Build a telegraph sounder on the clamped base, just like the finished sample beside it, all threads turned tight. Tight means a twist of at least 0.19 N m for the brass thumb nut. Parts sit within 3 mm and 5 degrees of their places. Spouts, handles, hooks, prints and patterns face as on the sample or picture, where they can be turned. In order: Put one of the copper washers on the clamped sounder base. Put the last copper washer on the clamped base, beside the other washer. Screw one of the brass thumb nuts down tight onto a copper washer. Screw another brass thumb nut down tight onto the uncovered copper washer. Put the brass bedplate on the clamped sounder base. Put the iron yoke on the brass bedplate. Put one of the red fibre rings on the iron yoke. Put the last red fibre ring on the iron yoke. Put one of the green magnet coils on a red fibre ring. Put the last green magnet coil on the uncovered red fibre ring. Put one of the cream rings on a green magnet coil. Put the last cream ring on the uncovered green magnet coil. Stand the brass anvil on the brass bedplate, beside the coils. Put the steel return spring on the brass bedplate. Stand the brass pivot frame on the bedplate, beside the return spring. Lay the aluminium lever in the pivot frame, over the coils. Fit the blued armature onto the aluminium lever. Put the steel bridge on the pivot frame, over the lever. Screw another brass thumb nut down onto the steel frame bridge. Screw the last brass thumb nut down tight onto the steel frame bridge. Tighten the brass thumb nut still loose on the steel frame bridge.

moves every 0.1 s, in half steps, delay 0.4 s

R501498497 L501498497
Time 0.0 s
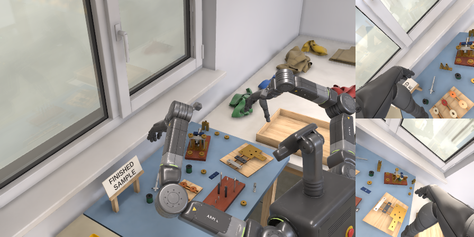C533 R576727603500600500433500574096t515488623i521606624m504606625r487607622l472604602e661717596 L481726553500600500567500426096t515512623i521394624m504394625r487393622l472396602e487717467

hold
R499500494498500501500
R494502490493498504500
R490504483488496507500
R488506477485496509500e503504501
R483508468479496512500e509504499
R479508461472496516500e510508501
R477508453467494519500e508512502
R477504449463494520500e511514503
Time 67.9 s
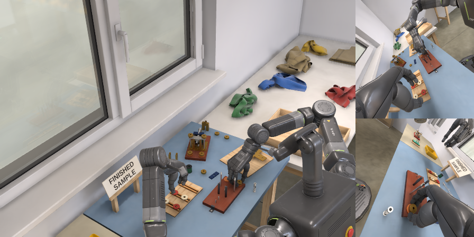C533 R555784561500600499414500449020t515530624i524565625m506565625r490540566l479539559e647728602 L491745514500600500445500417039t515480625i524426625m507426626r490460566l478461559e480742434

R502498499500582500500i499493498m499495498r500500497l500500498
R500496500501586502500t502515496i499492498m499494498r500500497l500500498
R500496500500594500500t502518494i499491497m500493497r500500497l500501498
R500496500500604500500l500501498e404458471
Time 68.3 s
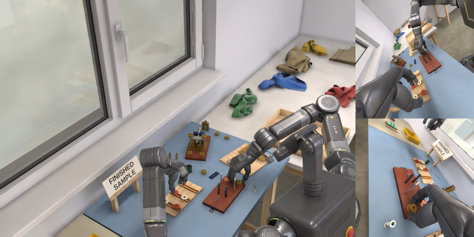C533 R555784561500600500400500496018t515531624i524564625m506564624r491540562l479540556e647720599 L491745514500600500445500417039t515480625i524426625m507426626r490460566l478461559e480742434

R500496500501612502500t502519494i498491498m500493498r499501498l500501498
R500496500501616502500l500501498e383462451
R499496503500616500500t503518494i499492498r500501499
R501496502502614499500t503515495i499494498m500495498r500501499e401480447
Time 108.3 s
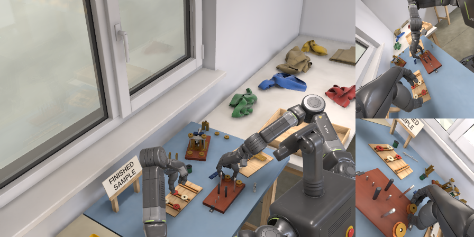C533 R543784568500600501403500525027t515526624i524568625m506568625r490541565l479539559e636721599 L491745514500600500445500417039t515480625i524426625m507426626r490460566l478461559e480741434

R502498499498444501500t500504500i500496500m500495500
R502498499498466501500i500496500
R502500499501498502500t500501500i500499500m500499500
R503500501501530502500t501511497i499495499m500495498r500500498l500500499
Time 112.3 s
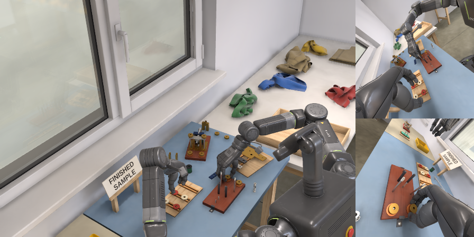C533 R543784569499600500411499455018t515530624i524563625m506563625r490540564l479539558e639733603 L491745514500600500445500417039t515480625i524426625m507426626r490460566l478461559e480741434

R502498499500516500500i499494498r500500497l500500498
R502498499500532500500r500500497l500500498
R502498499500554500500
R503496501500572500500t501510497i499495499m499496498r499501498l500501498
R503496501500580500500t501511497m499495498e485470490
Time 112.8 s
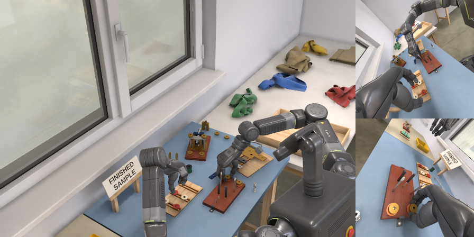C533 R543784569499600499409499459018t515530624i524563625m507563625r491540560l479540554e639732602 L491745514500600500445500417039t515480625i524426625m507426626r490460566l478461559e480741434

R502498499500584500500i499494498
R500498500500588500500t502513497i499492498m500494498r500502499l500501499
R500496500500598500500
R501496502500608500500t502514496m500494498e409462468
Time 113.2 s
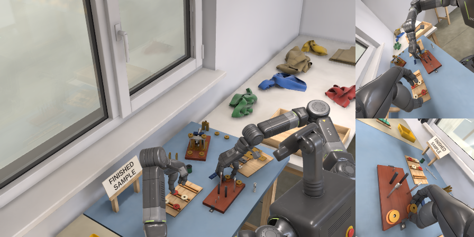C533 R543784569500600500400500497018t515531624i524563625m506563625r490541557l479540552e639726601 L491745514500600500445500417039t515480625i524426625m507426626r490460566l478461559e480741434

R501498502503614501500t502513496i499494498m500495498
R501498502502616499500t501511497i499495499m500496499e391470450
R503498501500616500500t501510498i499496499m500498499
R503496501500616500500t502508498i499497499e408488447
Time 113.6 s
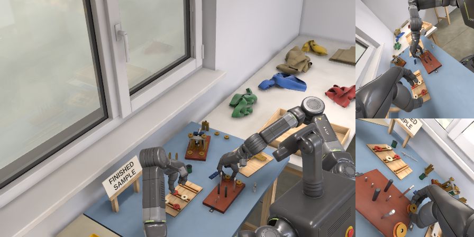C533 R543784569500600500419500559017t515530624i524562625m506562625r490542556l478542551e626720597 L491745514500600500445500417039t515480625i524426625m507426626r490460566l478461559e480742434

R503496501500596500500t501504499i500499499m500499499
R503498501500566500500t501500500i500501500m500499500e455492467
R503500501499528498500t501500500i500501500m500501500e481480476
R503498501499492498500t501499500i500502500m500502500
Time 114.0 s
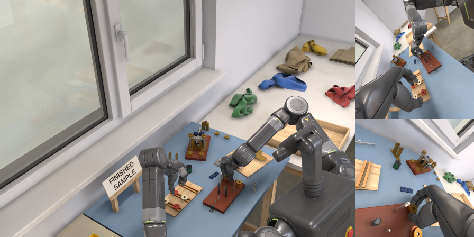C533 R543784569500600501489499599018t514529624i524562625m506562625r490542556l478542551e606716587 L490745514500600500445500417039t515480625i524426625m507426626r490460566l478461559e480742434

R502498499500450500500t501499500i500503500m500503500e528482509
R504500500498412501500t501498499i500503500m500503500
R504498500497392499500
R504498500500386500500t500499500
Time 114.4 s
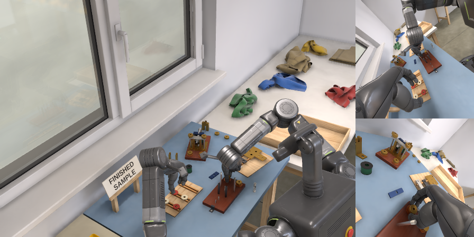C533 R543784569500600501526499596021t513527625i524563625m506563625r490542556l478542551e601713582 L490745514500600500445500417039t515480625i524426625m507426626r490460566l478461559e480741434

R502498499500384500500t500501500i500502500m500501500r500498502l500498502
R503498498498386501500m500501500r500498506l500498505
R502498499498392501500t501501500m500501500l500499504e594540537
R503498501498402501500
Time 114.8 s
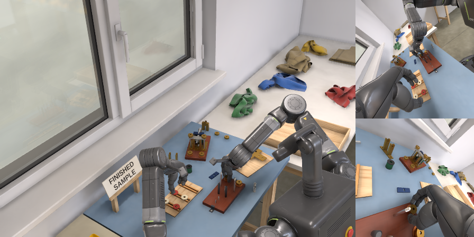C533 R543784569500600500464500593026t514525624i524566625m506566625r490542556l478542551e616713591 L491745514500600500445500417039t515480625i524426625m507426626r490460566l478461559e480741434

R503498501498410501500r500500502l500500503
R502498499498416501500r500500502l500500503e536530514
R500498500498420501500m500501500r500500502
R500498500498426501500t500502500i500498500m500498500r500500503l501499502
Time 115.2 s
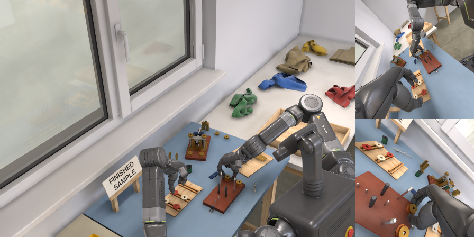C533 R543784569500600501408500539027t515526624i524567625m506567625r490540561l478540555e635721599 L491745514500600500445500417039t515480625i524426625m507426626r490460566l478461559e480742434

R503500501499438503500t500504500i500496500m500496500
R503498501499458503500
R503498501500490500500t500500501i500501500m500501500
R502498499500522500500t500507498i499497499m500498499r500500499l500501499
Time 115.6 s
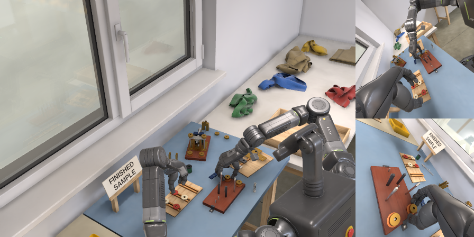C533 R543784569500600500403500474026t515526624i524567625m506567625r490540564l478539558e640728601 L491745514500600500445500417039t515480625i524426625m507426626r490460566l478461559e480741434

R502498499502550499500t501517495i499492498m500493498r500500497l500500498
R503498498502568499500t501515495i499493498l501500497
R502496499501576502500t502513496i499493498r500500497l501501497e489470493
R502496499501584502500t503514496i499493498r500500497
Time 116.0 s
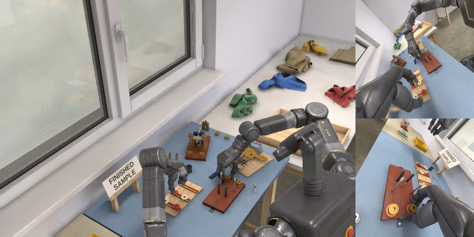C533 R543784569499600499408499461022t515528625i524565625m506565625r490540566l479539559e640730602 L490745514500600500445500417039t515480625i524426625m507426626r490460566l478461559e480741434

R500496500500588500500m499494497r500500497l500500498
R500496500500596500500t503516495i499492498m499493497r500500497l500500498
R500498500500604500500t503518494i498491497m500492497l500500498e415462471
R500496500500614500500t502517495i498492498m500494498r500501497l500501498
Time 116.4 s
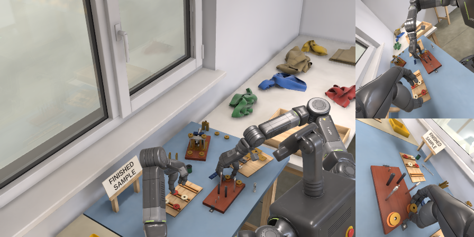C533 R543784569499600500400499508017t514531624i524564625m506563625r490540562l479540556e638724600 L491745514500600500445500417039t515480625i524426625m507426626r490460566l478461559e480742434

R500496500500616500500t502516495l500501498
R501498502502618499500t502515495i499493498e396482450
R501496502502616499500t503514496i499494498m500495498r499501499l500501499
R503496501502602499500t502508498i500497499m500498499r500501500
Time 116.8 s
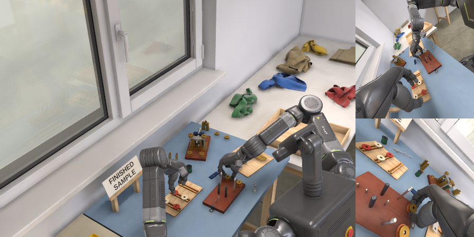C533 R543784569500600500429500571017t515531624i524563625m506562624r490540559l479540553e622717595 L491745514500600500445500417039t515480625i524426625m507426626r490460566l478461559e480741434

R503496501500574500500t500501500i500501500m500501500r500500501l500500501e448502468
R503496501500536500500t501500500i500501500l500499501e477486477
R503496501499498498500t501499500i500502500m500501500r500499500e498476485
R503498501499460498500t502499500i500503500m500502500e524480505
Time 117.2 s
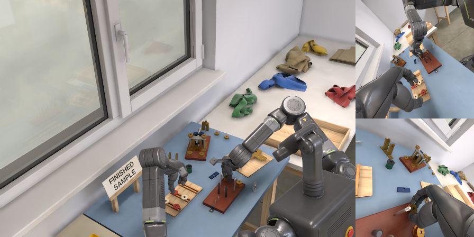C533 R543784568500600501504499600017t514530624i523562625m506562624r490541557l478541551e603715585 L490745514500600500445500417039t515480625i524426625m507426626r490460566l478461559e480741434

R503500501497420499500m500503500
R504500500497394499500t501499499
R504498500500386500500
R504498500500384500500
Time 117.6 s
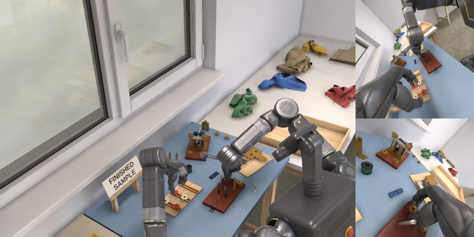C533 R543784569500600501521499598022t513527624i524564625m506563624r490541558l478541552e602712583 L490745514500600500445500417039t515480625i524426625m507426626r490460566l478461559e480742434

R503498498498386501500t499500500
R503498498498388501500e597538538
R502498499498398501500t500500501i500501500m500501500r500500502l500500502
R503498501498408501500r500501505l500500503
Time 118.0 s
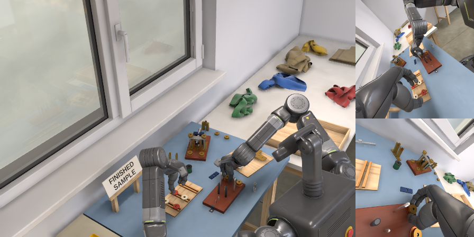C533 R543784569500600501449499586025t515526624i524566625m506566625r490541557l478541552e620715593 L491745514500600500445500417039t515480625i524426625m507426626r490460566l478461559e480742434

R503500501498416501500i500501501m500501501r500499505l501499503
R501498502498420501500m500501501r500500502l500500502
R500498500498424501500t501502500m500499500r500500504l501499504
R500498500499436503500t501503500i500498500m500498500
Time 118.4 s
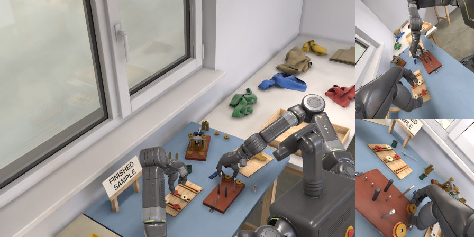C533 R543784568500600501404500526026t514526624i524567625m506567625r490541559l478540553e637722600 L491745514500600500445500417039t515480625i524426625m507426626r490460566l478461559e480741434

R502498499499452503500t501508498i500496499m500496499
R504498500500482500500t500501500i500498500m500499500l500500501
R503498498500516500500t500503499i500498499m500499499
R502498499500546500500t501513496i499494498m500495498r499500498l500500499
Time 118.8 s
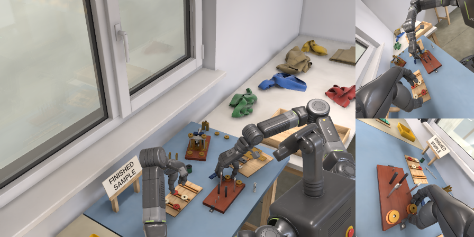C533 R543784569500600500404500471025t515527624i524567626m506567625r491540564l479539558e640730602 L490745514500600500445500417039t515480625i524426625m507426626r490460566l478461559e480741434

R502498499500566500500t502518494i499491497m500492497r499500497l501500497
R502498499503574501500t502514496i499494498m500495498
R500496500503580501500t502515496i499492498m500494498r500500497l501501497
R500496500500586500500t502516495r500500497
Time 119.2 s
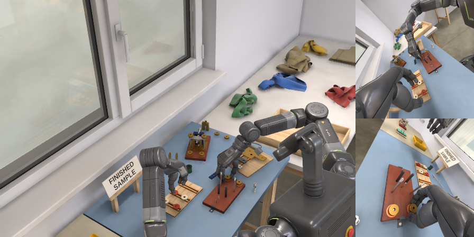C533 R543784569500600499406499467020t515530624i524564625m506565624r490541566l479539559e640730602 L491745514500600500445500417039t515480625i524426625m507426626r490460566l478461559e480741434

R500496500498592501500t502518494i498491497m500493497l500500498
R500496500500604500500t503519493m499493497r500501497l500500498
R501496502500612500500t503519494i498491498m499492498l500500498
R501496502503616501500r500501497l500501498e394468454
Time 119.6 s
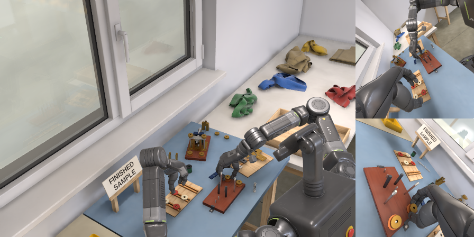C533 R543784569500600500404500528017t515531624i524563625m506563624r490541561l479540555e636722599 L491745514500600500445500417039t515480625i524426625m507426626r490460566l478461559e480741434

R501496502502616499500t502518495m500494498l500501498
R501496502502618499500t502516495i499493498m500495498r500501498
R501498502500608500500t501511497i500496499m500497499e419504457
R503498501500578500500t501503499i500499500m500499500r500500501l500500501
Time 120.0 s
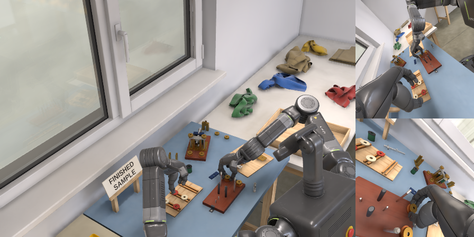C533 R543784568499600500442500582017t515531624i523563625m506562624r490541558l479540553e618716593 L490745514500600500445500417039t515480625i524426625m507426626r490460566l478461559e480741434

R503496501499548498500t501500500i500501500m500501500e469492474
R503498501499524498500t502499500i500502500
Rt502499500i500503500m500502500
R504498500t502499500i500503500m500503500
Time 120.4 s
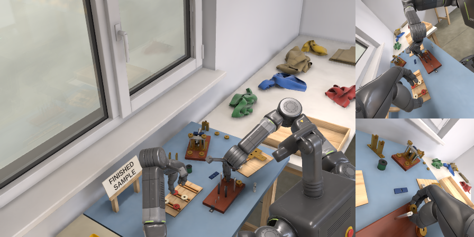C533 R543784568499600501516499599018t513530624i524562625m506562625r490542556l478541551e602716585 L490745514500600500445500417039t515480625i524426625m507426626r490460566l478461559e480741434

Ri500503500
Rt501499500
Rt501500499
R502498499500494500500
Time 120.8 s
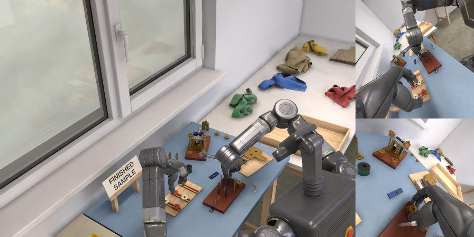C533 R543784569500600501531499595023t514527624i524565625m506564625r490542558l478541553e600715583 L490745514500600500445500417039t515480625i524426625m507426626r490460566l478461559e480741434

R502498499500482500500
R503498501500460500500
R503498501500426500500t499500501m500501500r500500502l501498503e549492527
R504498500498398501500i500501500r500500504
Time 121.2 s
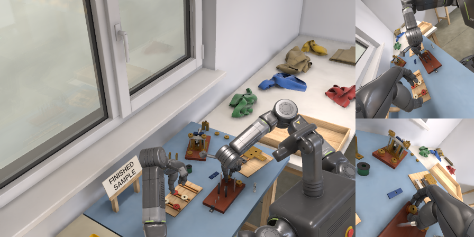C533 R543784569500600501530499595026t516526624i524567625m506566625r490542558l478541553e600715583 L490745514500600500445500417039t515480625i524426625m507426626r490460566l478461559e480741434

R504498500498388501500l500500502e590504546
R504498500500386500500m501501500r500500503l500500502
R502498499500384500500e605528547
R502500499500386500500r500500502l500500502
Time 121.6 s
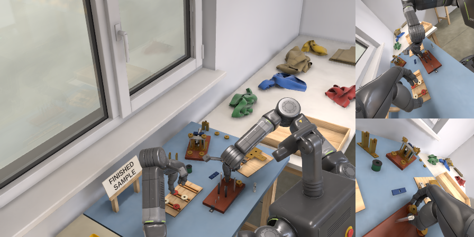C533 R543784569500600500482500598026t515526624i524567625m506567625r490542560l479539555e609714588 L490745514500600500445500417039t515480625i524426625m507426626r490460566l478461559e480742434

R503500501499398503500r500500502e585528526
R503498501498410501500l501500502
R503496501498418501500r500499501e544522511
R501498502498420501500r500499501 Le499504503
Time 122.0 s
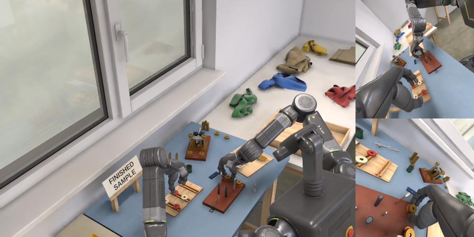C533 R543784568501600501421500561027t515526625i524568625m507568625r490542563l478539557e630719597 L491745514500600500445500417039t515480625i524426625m507426626r490460566l478461559e480742434

R501498502498422501500r500499501l500500501e511548514
R502500499498430501500t500505500i500495500m500495500e500560516
R503498501501446502500
Rt500501500i500499500m499500500
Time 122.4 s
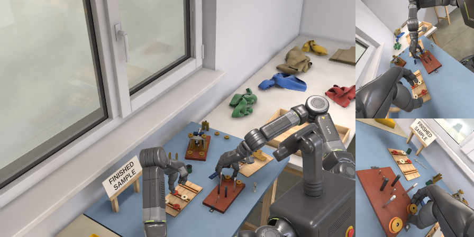C533 R543784569500600500400500501027t515526625i524568625m507568625r490541565l479539559e640723600 L490745514500600500445500417039t515480625i524426625m507426626r490460566l478461559e480741434

R502498499500506500500t500506498i499499499m499499499l500500499
R502498499500538500500t501512496i499495498m500496498r500500497l500500497
R502498499500562500500t502517495i499493498m500493498l501500497
R502496499500576500500t503519494i499492498m500493497r500500497
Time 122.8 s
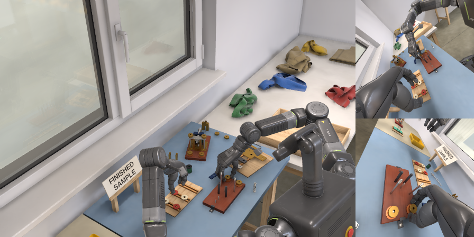C533 R543784569499600500409499459020t515529625i524565626m507564625r490540566l479539560e639732602 L490745514500600500445500417039t515480625i524426625m507426626r490460566l478461559e480742434

R502496499500582500500i499491498r500500497l501501498e479470492
R500496500501586502500t502519494i499490497m500492497l500500498
R500496500501590502500t502516495i498491498r500500497l500500498
R500496500500600500500t502516495i498492498m500494498r500500497l500500498
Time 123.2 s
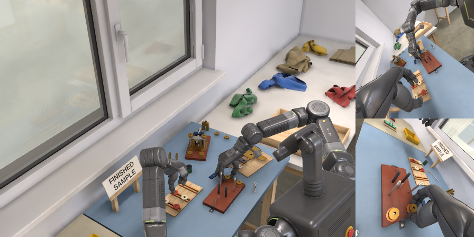C533 R543784569500600500401500488017t515532624i524564625m506563624r490540563l479539557e640726601 L491745514500600500445500417039t515480625i524426625m507426626r490460566l478461559e480742434

R500496500500610500500t502514495i499494498m499495498l500501498e401460463
R500496500502616499500t502512496i499495498m499496498r500501498l500501498
R501496502502618499500t502511497i499496499m500497499l500501498
R501498502502618499500r499501499e398492449
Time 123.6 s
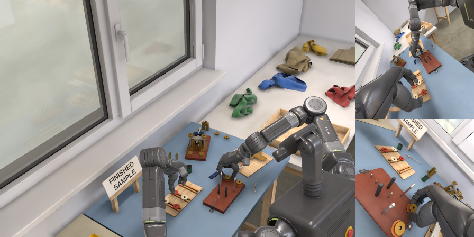C533 R543784568499600500418500557017t515531624i524564625m507563624r490540559l479540554e630721598 L491745514500600500445500417039t515480625i524426625m507426626r490460566l478461559e480742434

R501496502502612499500t502510497i500497499m500498499
R503496501502586499500t501504499i500499499m500499499r500500501
R504496502499552498500t501500500i500501500m499500500l500500501e465492472
R504496502499512498500t501499500i500502500m500501500r501500500e494474482
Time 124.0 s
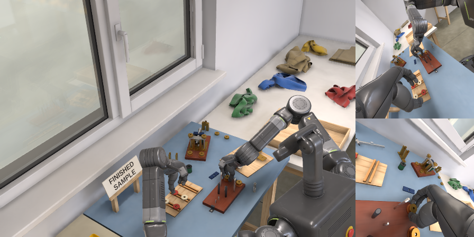C533 R543784568499600500476500597018t514530624i523563625m506563624r491541557l478541552e608716589 L490745514500600500445500417039t515480625i524426625m507426626r490460566l478461559e480742434

R503496501500476500500t501499500i500503500m500502500
R504498500500434500500t501500500e542486519
R504500500497404499500
R504498500499388498500t501500499m500501500
